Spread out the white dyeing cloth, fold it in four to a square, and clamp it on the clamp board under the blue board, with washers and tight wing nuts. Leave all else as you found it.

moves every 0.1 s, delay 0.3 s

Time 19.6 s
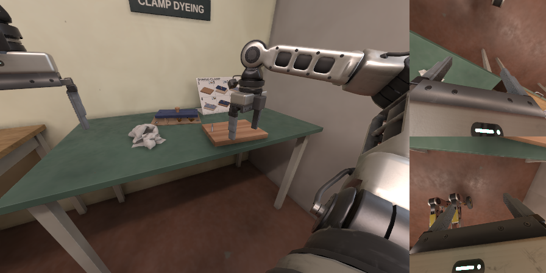C528 R532549351500600500577500564110e591507312 L427528306500600500423500436110e419486235 E460528

hold
R500499500 L500498500
R500495500e500495500 L500495500e500495500
R500489500e500489500 L500490500e500489500
R500484500e500484500 L500484500e499483500
R500480500e500480500 L500480500e500480500
R500476500e499477499 L500476500e501479500
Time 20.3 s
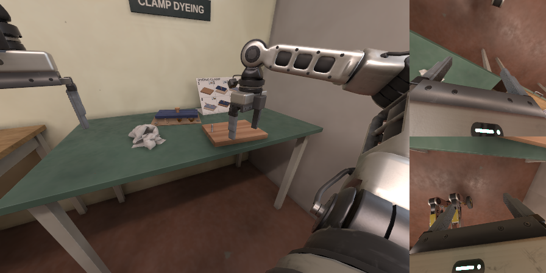C528 R532548351500600500577500564110e591507312 L427528306500600500423500436110e419486235 E460528

R500475500e499477499 L500475500e502479501
R500477500e499478500 L500476500e501479500
R500479500e500479500 L500479500e500479500
R500480500e500479500 L500480500e500479500
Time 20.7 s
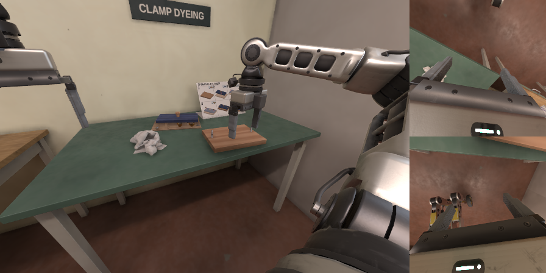C528 R532547351500600500577500564110e591507312 L427526306500600500423500436110e420487235 E460528

R500479500e500479500 L500479500e500479500
R500480500e500480500 L500480500e499479500
R500480500e500480500 L500480500e499479500
R500479500e500479500 L500479500e500479500
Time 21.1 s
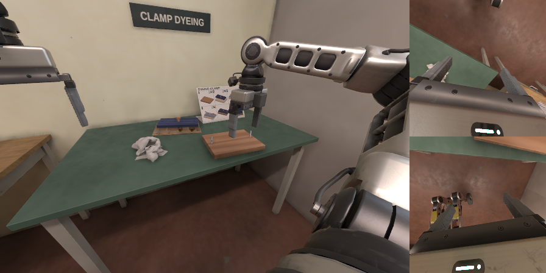C528 R532547351500600500577500564110e591507312 L427526306500600500423500436110e420487235 E460528

R500478500e500479500 L500478500e501479500
R500479500e500480500 L500480500e500480500
R500480500e500480500 L500480500e500480500
R500482500e500480500 L500481500e499480500
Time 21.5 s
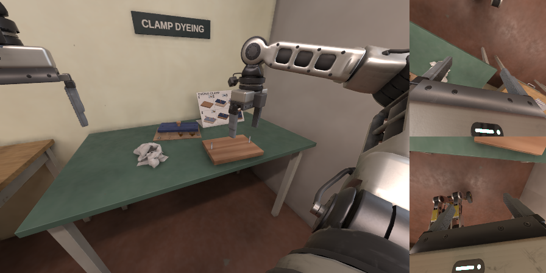C528 R532547351500600500577500564110e591507312 L427526305500600500423500436110e420486235 E460528

R500480500e500479500 L500479500e500479500
R500479500e500479500 L500480500e500479500
R500479500e500480500 L500480500e500479500
R500481500e500480500 L500480500e500480500
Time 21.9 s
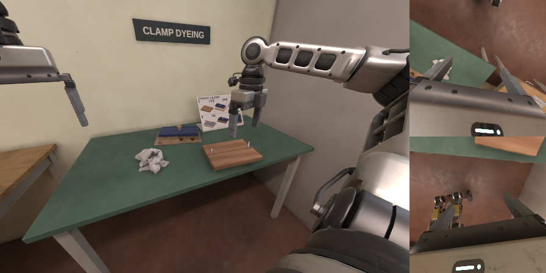C528 R532547351500600500577500564110e591507312 L427526306500600500423500436110e420487235 E460528

R500481500e500480500 L500480500e500480500
R500480500e500480500 L500480500e500480500
R500481500e500481501 L500482500e499480500
R500486500e501483501 L500486500e498480499
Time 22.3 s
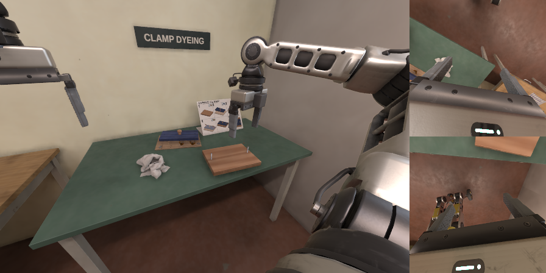C528 R532547351500600500577500564110e591507312 L427526305500600500423500436110e420486235 E460528

R500492500e501489501 L500491500e498487499
R500496500
R500499500
hold
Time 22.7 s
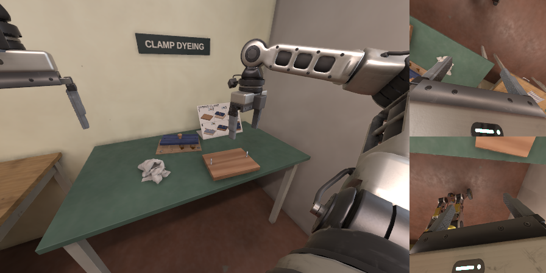C528 R532549351500600500577500564110e591507312 L427528306500600500423500436110e419486235 E460528

hold
hold
B500500494
B501500485
B502500473
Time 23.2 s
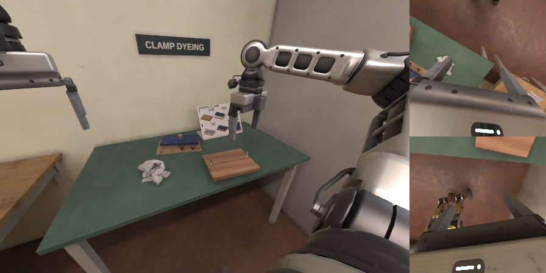C528 R532549351500600500577500564110e591507312 L427528305500600500423500436110e419486235 E460528

R501500500 L501500501 B503500462
B504500453
R501500500 B505500445
B505500437
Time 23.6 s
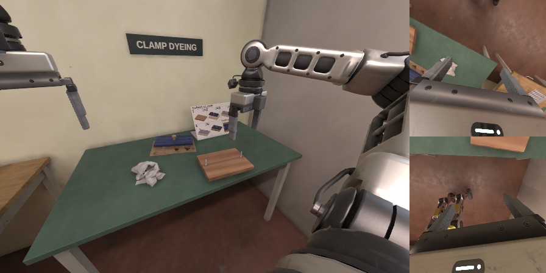C528 R532549351500600500577500564110e590507313 L427528306500600500423500436110e419486233 E460528

R501500500 L501500501 B505499430
B505499425
B506500423
B506500421
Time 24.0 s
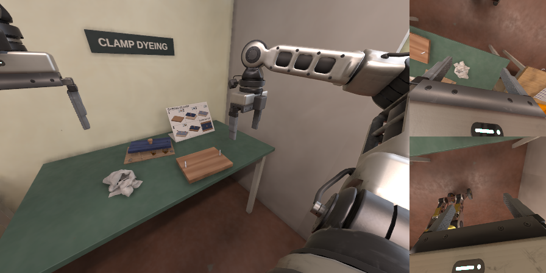C528 R533549351500600500577500564110e589507314 L428528306500600500423500436110e419486233 E460528

B506500421
B506499423
B506499427
B505500431
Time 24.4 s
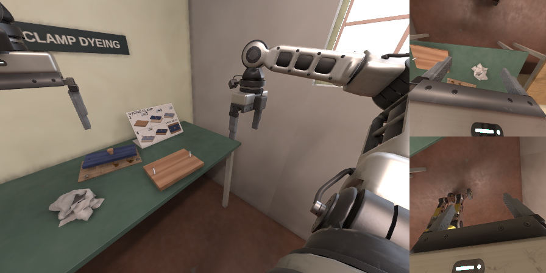C528 R533549351500600500577500564110e592507312 L428528306500600500423500436110e420486235 E460528

B504500437
B504500445
B504500455
L499500500 B503500464
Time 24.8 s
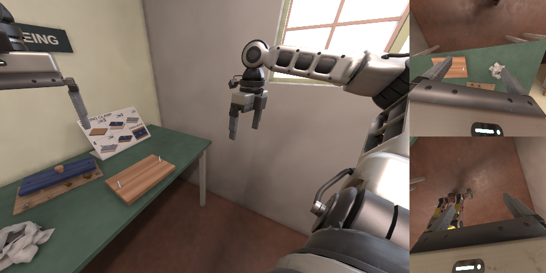C528 R533549351500600500577500564110e592507312 L428528306500600500423500436110e419486235 E460528

R499499500 B502500474
R499499500 L499499499 B501500485
R498500500 L499500499 B502500497
B508500508
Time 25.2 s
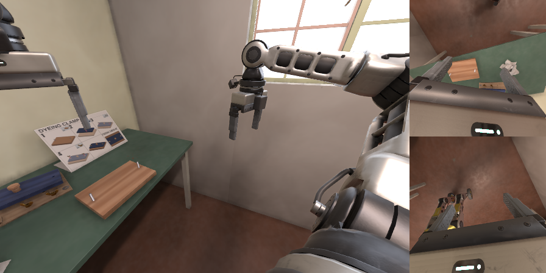C528 R533549351500600500577500564110e592507312 L427528306500600500423500436110e419486235 E460528

L499500500 B519500518
B531500528
L497501502 B542501538
R498500502 B550502546
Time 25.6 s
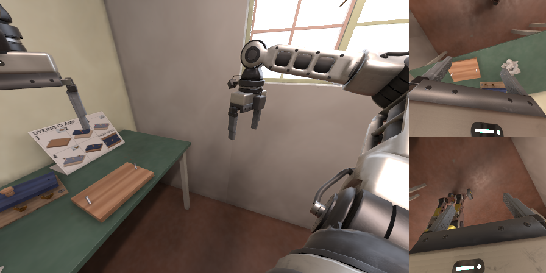C527 R532548351500600500577500564110e593507310 L427527306500600500423500436110e420486235 E460528

L498501500 B557503553
R498500500 B562504557
L499501500 B565504560
B566504561
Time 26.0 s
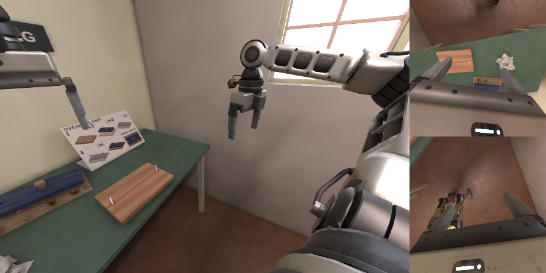C528 R532548351500600500577500564110e595506308 L427528305500600500423500436110e421486234 E460528

B565503561
B562503558
B557503553
B550503546
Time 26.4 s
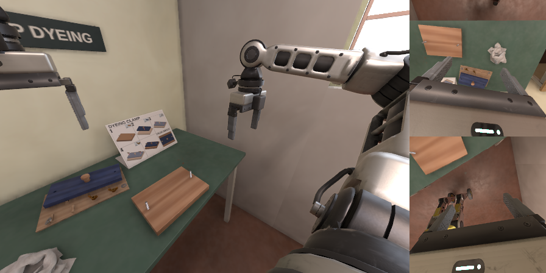C528 R532549351500600500577500564110e591506312 L427528305500600500423500436110e419486235 E460528

B541502539
B531501530
R502499499 B520500519
L502499499 B509500508
